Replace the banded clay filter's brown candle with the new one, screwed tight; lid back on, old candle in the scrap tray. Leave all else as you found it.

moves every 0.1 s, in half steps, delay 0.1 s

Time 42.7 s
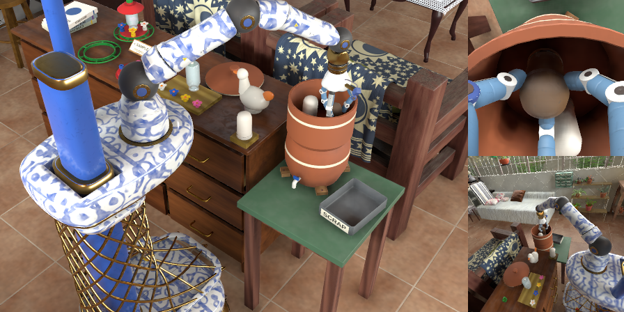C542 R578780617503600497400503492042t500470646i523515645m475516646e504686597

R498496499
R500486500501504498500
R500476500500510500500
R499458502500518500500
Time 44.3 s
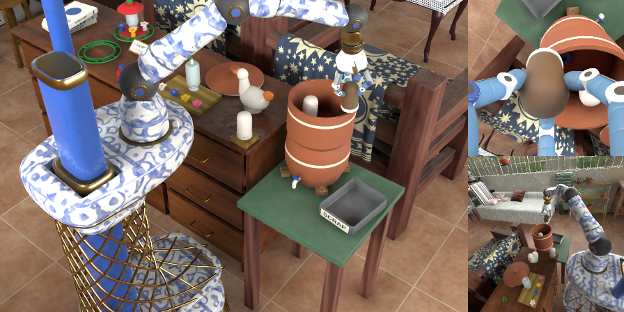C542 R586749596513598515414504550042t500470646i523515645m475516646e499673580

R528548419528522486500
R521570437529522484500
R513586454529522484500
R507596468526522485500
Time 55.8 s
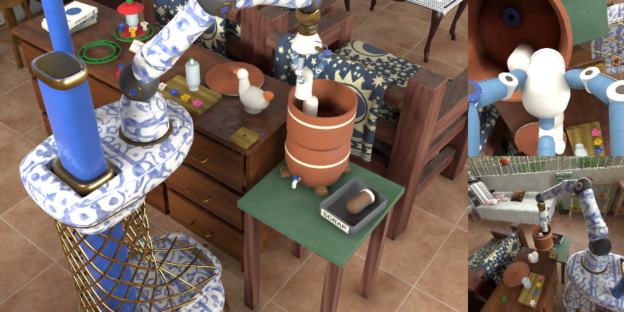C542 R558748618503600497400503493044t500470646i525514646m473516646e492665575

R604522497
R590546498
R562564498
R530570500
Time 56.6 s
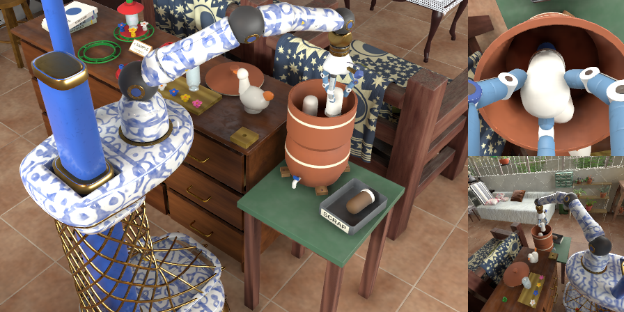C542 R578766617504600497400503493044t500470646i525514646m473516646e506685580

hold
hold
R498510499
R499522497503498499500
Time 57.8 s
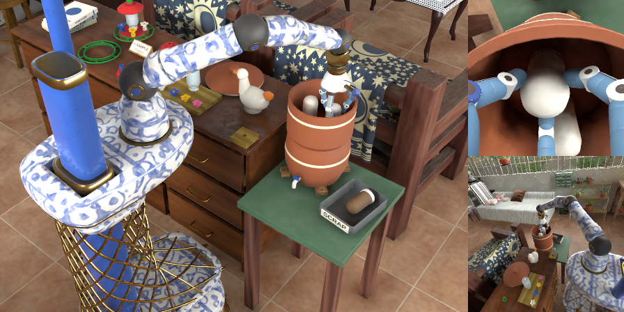C542 R578781616504600499400504493044t500470646i525513646m474515646e509690579

R500508500
hold
R501504498500500500500
hold
Rt500521492i479486490m522484489
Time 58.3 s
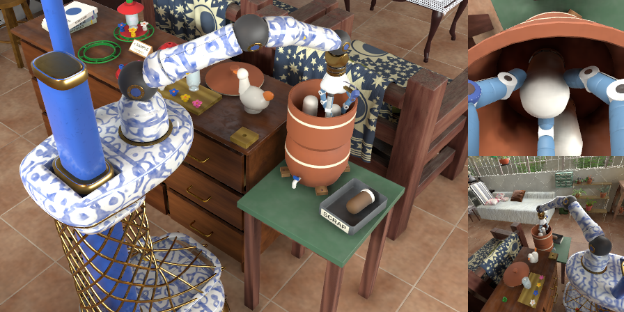C542 R578782617505600499400505492044t500470646i525513645m474515646e509690579

R501504498497502501500t500531485i468480479m533478478
R501504498497506503500t500533483i466478476m536476475
R501504498497518503500i466478476
R499504497500536500500
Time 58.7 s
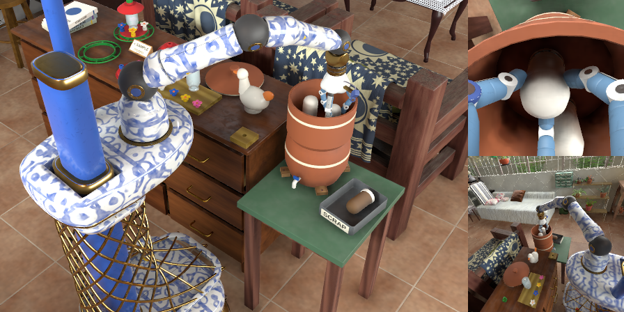C542 R578782617504600498400504498043t500470646i525513645m474515646e509691580

R499504497503570499500e499498506
R499504497503598499500
R501504498503612499500
R501504498503616497500
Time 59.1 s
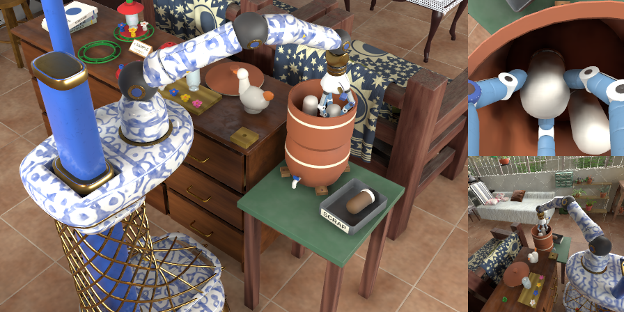C542 R577782617504600497417505555043t500471646i525513645m474515646e509690583

R501504498503618497500
R502504496503618497500
R502502496505618498500
R502502496506616496500
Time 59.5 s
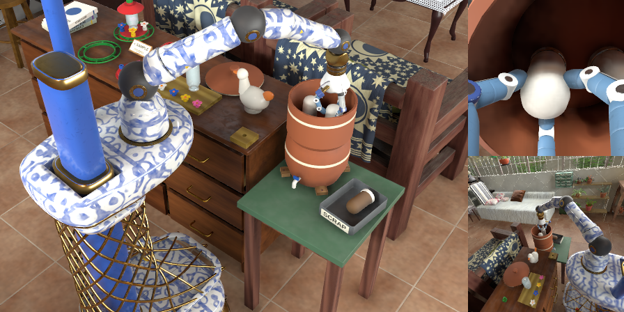C542 R577782617503600497485503599042t500471646i525514645m474516646e507688588

R502502496504616495500
R502502496504618495500m535474475
R502502496504618495500
R502502496504618495500
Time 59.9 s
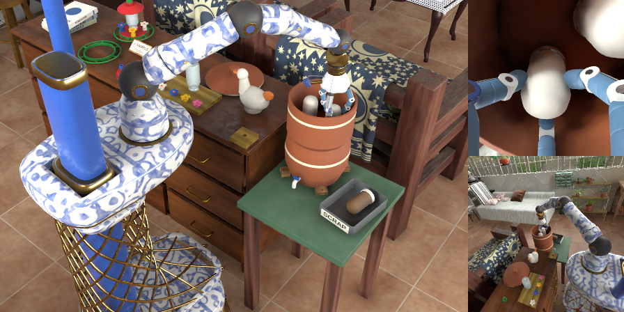C542 R577782617503600497563500578042t500471645i525514645m474516646e506687593

R502502496504616495500
R500502496504616495500
R500502496502616494500
R500502496502618494500e492496518
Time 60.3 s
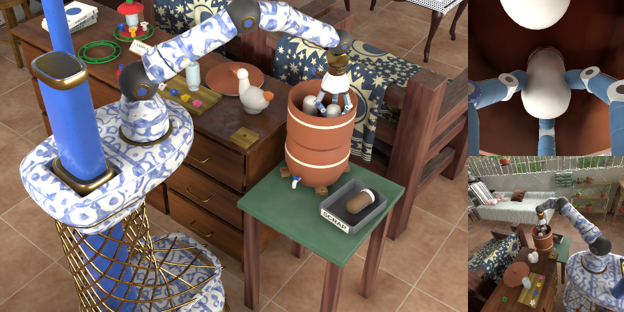C542 R577782617503600498600498507042t500472645i525514645m474516646e504687598

R500502496502618494500
R500502496502616494500t500530486i465477476m535473474
R500502496502616494500
R500502496502618494500
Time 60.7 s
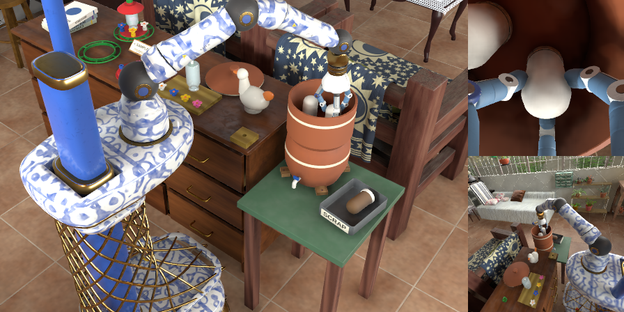C542 R578782617503600498580497439042t500472645i525514645m475516646e504688601

R500502496502618494500
R499502497501616494500
R499502497500616496500
R499502497502616496500
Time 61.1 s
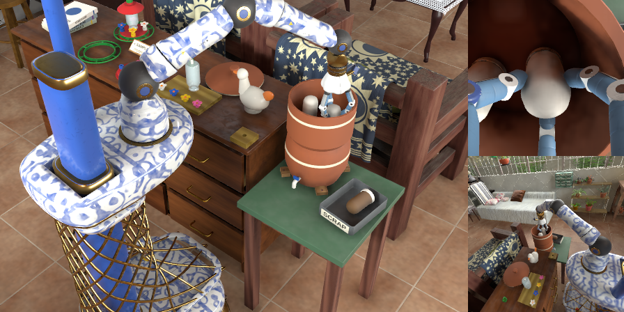C542 R578782617503600498499498400043t500471645i526514646m475516646e502689607

R499502497502616496500
R498502499502616496500
R498502499502616496500
R498502499502612496500
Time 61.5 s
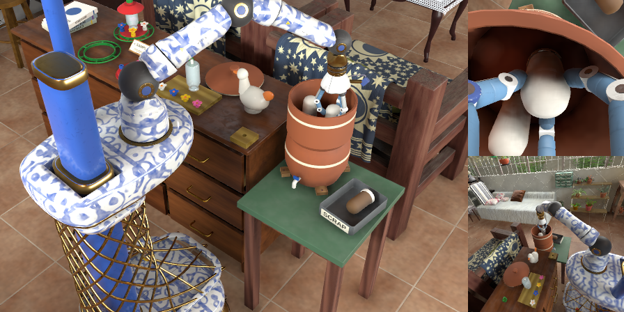C542 R578783617503600498433501426043t500471646i526513646m475516646e501690611

R498502499502588496500t500531485m533473475
R500502500501558498500
R500500500498530499500
hold
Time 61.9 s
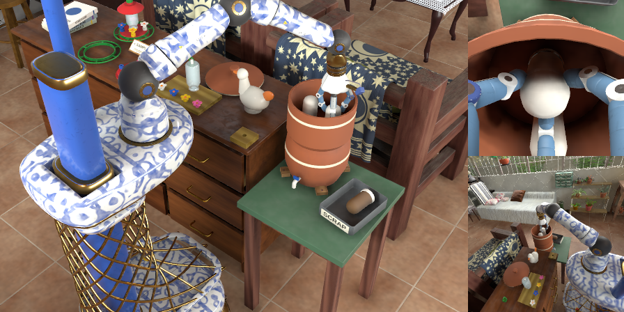C542 R577783617504600498404503473043t500470646i525513646m475515646e499692615

hold
R500500500500500500500
R500502500t500525489i472483483m528481483
R500500500500498500500t500509497i490494496m510492496
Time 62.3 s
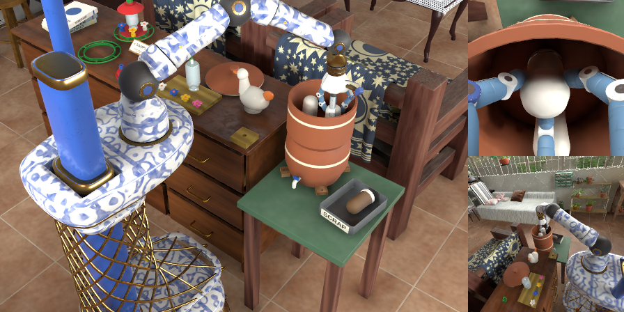C542 R577783617504600498404503474043t500470646i525513646m475515646e499692615

Rt500499500i500500501m500500501
R502500501498498499500t500499500i501500500m499500500
R502498501498494499500t500499500i501500500m499500500
R500492500497482501500t500498500i502500500m499501500
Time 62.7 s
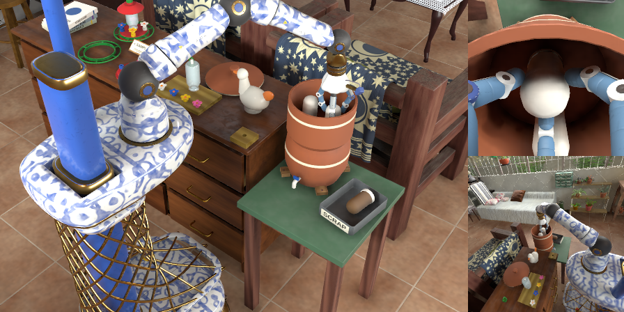C542 R577782617504600497404503471048t500468646i527515646m472516646e499691615

R500484500499464502500t500498500i502500500m499501500
R500484500497432501500i502501499
R500492500497406503500m499500500
R500496500497392503500i501502500m499500500
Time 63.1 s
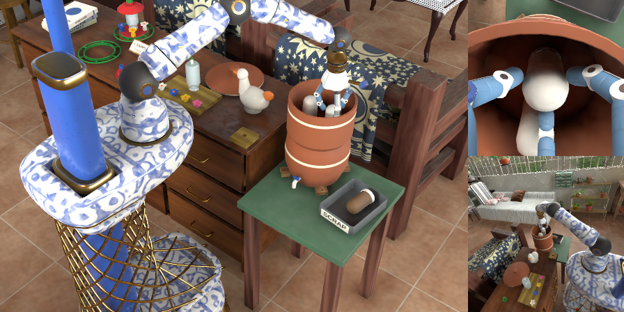C542 R577780617504600497426501433051t500466646i529515646m471517646e499689613

R501496498497390503500t500499500i501502501m498501500
R501496498495390502500i501502501
R500498500494390504500
R500498500496390505500
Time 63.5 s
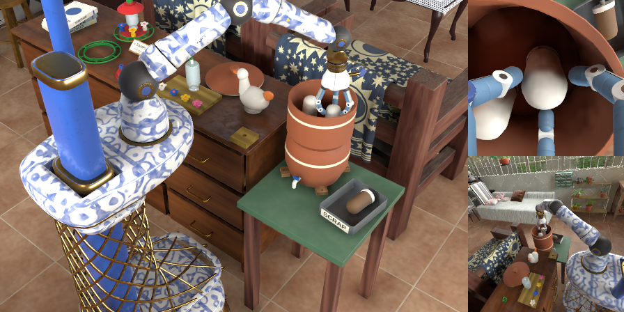C542 R578779617504600497496497400054t500465646i530517647m469518646e500687608

R500500500497390503500
R500500500497390503500
R500500500496390505500
R500500500496392505500
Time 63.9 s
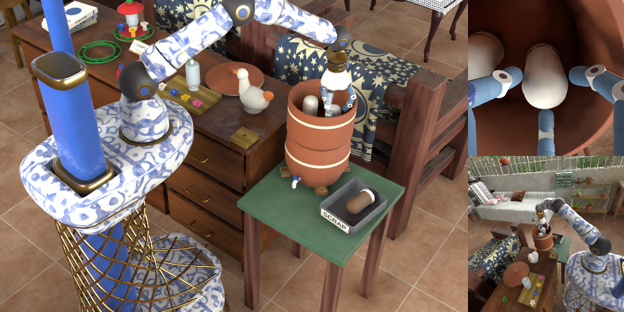C542 R577779617504600497561495421055t500465646i530517647m469518646e501686605

R500500500497390503500
R498500499497390503500
R500498500497390503500
R500498500497390503500
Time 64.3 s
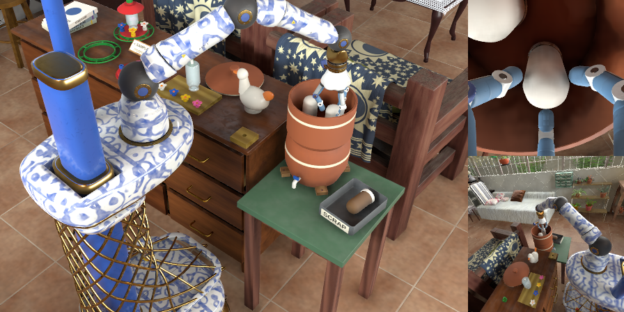C542 R577779617504600497600496497055t500465646i530517647m469518646e503685599

R501498498497390503500
R500500500494390504500
R500500500494390504500
R500500500497390503500
